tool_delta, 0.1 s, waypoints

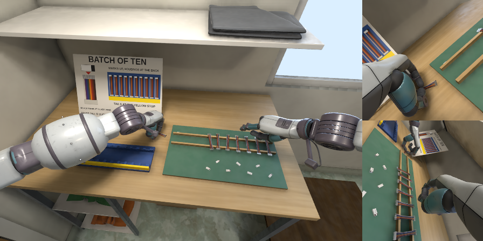R 323 537 441, 10 91 41, -80 -18 57, 0, tips 44 96 117, 40 136 149, 7 50 80. L -113 631 533, 3 100 8, -35 9 -93, 0, tips 24 -45 133, 27 -70 135, 9 -55 80. Base. Head 0 46. Camera 630, 0 72 70, 100 0 0

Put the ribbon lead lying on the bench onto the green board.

R499501500t501500500m500500500 L500497480t501497499i500504498m500500499 B500500500 E501500
